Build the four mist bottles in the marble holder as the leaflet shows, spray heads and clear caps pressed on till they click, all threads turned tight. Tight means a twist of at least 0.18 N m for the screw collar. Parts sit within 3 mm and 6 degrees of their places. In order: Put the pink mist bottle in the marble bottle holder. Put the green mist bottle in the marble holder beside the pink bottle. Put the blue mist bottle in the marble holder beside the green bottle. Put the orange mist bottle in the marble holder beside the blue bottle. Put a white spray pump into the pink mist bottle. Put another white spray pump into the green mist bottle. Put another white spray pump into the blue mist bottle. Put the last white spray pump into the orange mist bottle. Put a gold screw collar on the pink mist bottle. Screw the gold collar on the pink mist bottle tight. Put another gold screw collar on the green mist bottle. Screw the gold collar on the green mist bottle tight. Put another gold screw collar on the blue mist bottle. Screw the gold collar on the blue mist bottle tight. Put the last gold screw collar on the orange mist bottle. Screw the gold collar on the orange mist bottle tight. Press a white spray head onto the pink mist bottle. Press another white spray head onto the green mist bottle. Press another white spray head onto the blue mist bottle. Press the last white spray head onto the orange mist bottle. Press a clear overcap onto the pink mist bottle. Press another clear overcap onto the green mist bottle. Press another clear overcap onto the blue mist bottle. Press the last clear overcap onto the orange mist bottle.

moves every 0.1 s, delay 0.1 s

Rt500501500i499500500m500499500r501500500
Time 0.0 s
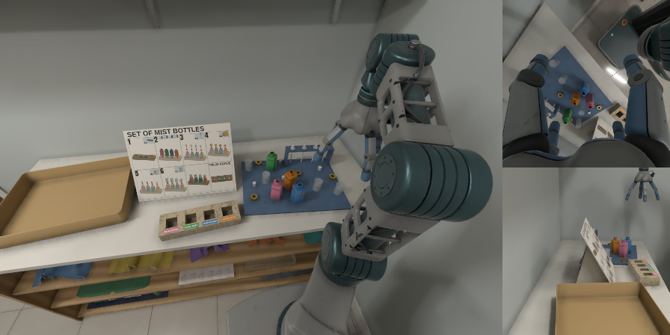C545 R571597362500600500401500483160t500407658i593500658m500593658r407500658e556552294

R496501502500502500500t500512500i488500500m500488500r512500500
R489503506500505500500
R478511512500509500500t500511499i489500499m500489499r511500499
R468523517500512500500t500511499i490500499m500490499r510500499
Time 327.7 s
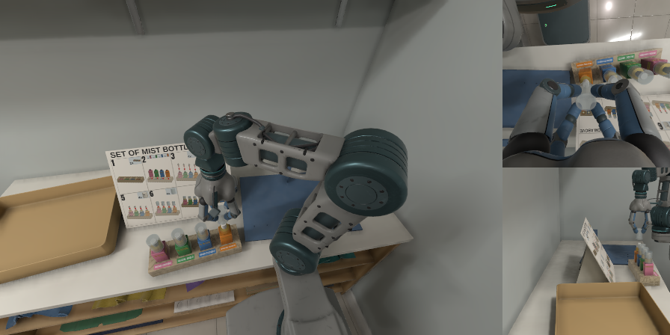C545 R478628334500600500422500563029t500476657i524500657m500524657r475500657e540553299

hold
hold
hold
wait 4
R500509500
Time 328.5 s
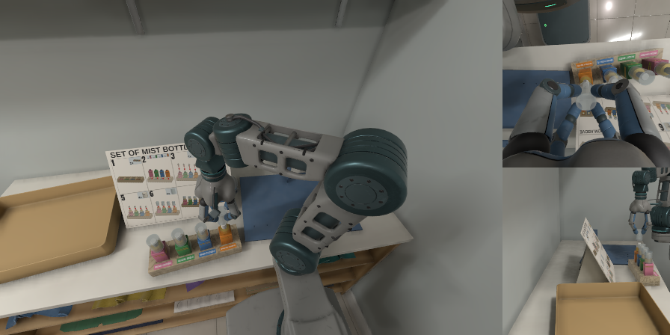C545 R478629334500600500422500563029t500476657i524500657m500524657r475500657e540553299

R501518500499500500500
R501522500
R501520501
R501515500
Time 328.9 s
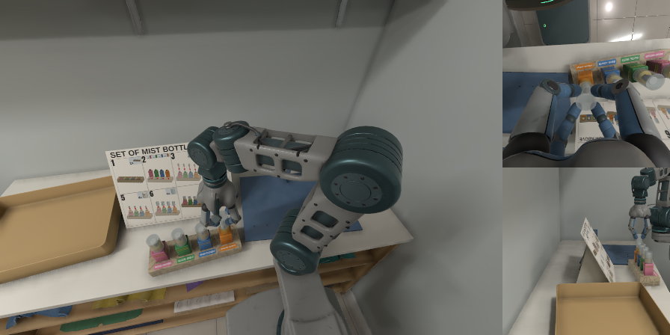C545 R478637334500600499422501563029t500476657i524500657m500524657r475500657e538553300

R501512500
R500511500
R500511500
R500510500
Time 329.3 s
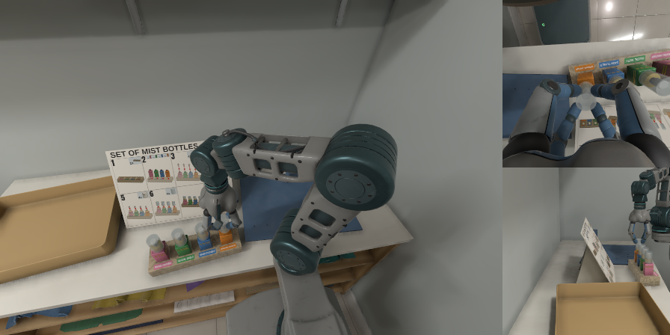C545 R478642334500600499422501563029t500476657i524500657m500524657r475500657e537553301

R500509500
R500509500
R500509500
R500509500
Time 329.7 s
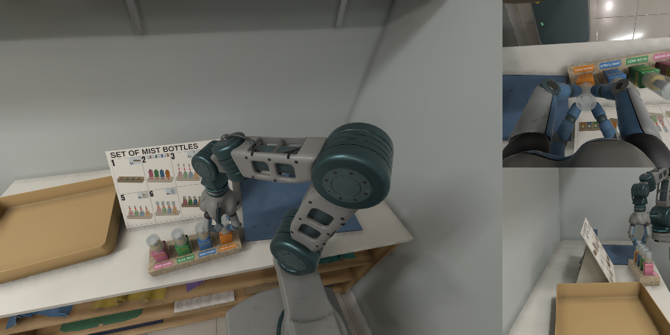C545 R478645335499600499422500563029t500476656i524500657m500524656r476500656e536553302

R500508500
R500504500
R500501500
R500501500
hold
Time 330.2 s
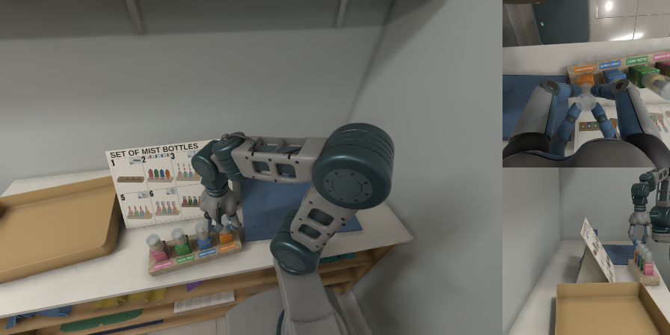C545 R478644334500600499422501563032t500474656i525500657m500525657r474500656e537553302

hold
R500500500
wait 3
Rt500507497i488500495m500488495r511500495
Rt500501499i498500499m500498499r502500499
Rt500498500i502500500m500502500r498500500
Rt500496500i504500500m500504500r497500500
Rt500493500i508500500m500507500r493500500
Rt500493500i508500500m500508500r492500500
Rt500495501r494500501
hold
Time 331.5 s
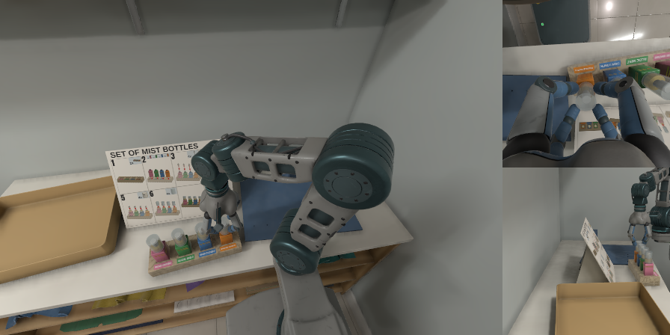C545 R478644334500600499422501563046t500467657i533500657m500532657r467500657e537553302

R500496500m500501501
R500487500
R504478503
R513472510
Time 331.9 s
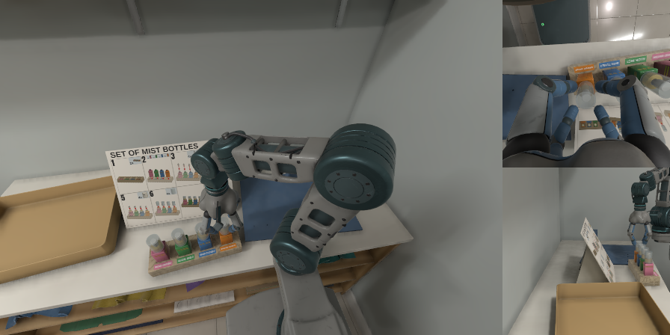C545 R478641334500600499422501563050t500466657i534500657m500534658r465500657e539553300

R524471517
R533476523
R537481527
R539483528501500500500
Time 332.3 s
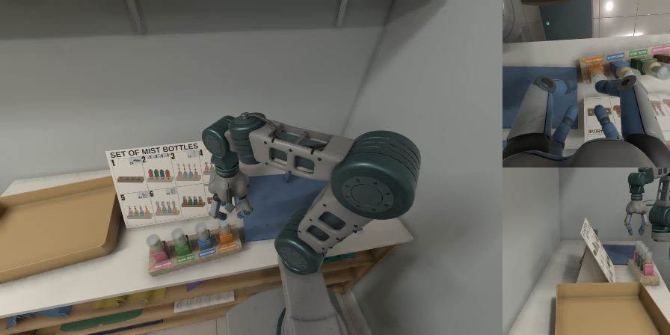C545 R487630340499600499422500563050t500466657i534500657m500534658r465500657e544553298

R538483526
R535485522
R528488519
R520492514
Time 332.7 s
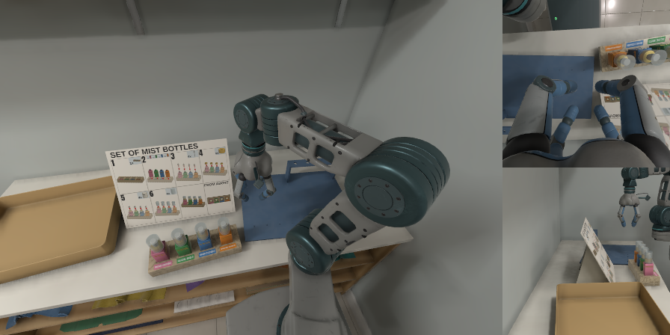C545 R505623352499600500422499563050t500466657i534500657m500534658r465500657e549553295

R512495508
R505498503
hold
hold
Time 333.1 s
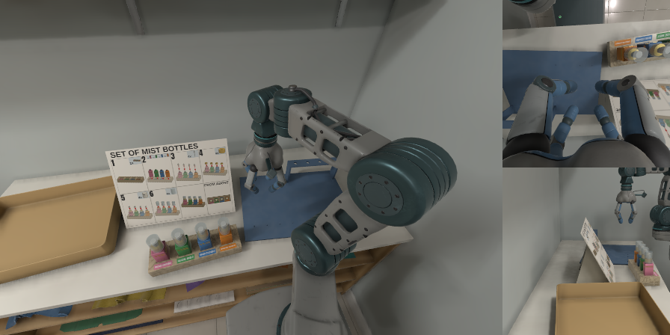C545 R510621355499600500422500563050t500466657i534500657m500534658r465500657e549553295

hold
hold
hold
hold
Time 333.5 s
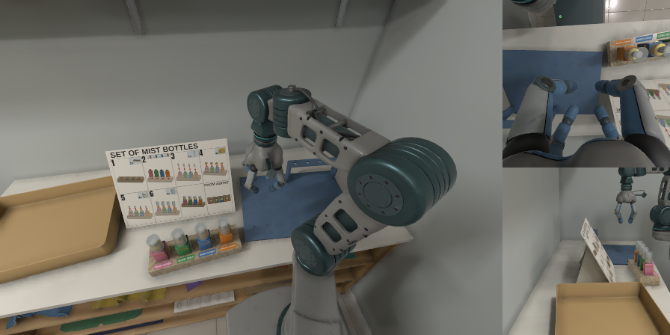C545 R510621355499600500422500563050t500466657i534500657m500534658r465500657e549553295

hold
hold
hold
hold
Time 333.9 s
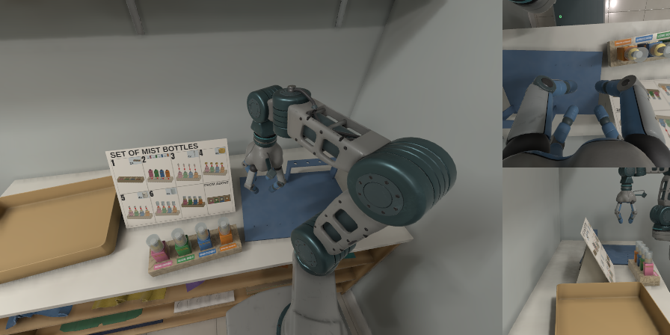C545 R509621355499600500422500563050t500466657i534500657m500534658r465500657e549553295

hold
hold
hold
hold
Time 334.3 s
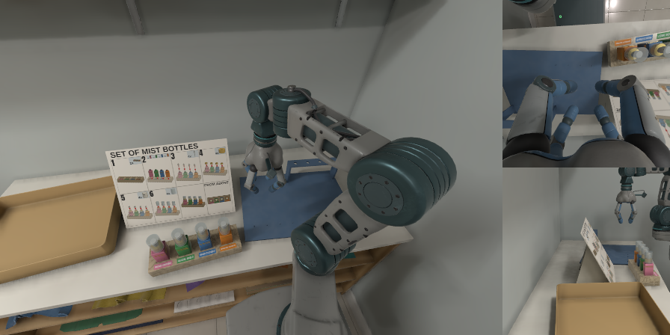C545 R509621355499600500422500563050t500466657i534500657m500534658r465500657e549553295

done
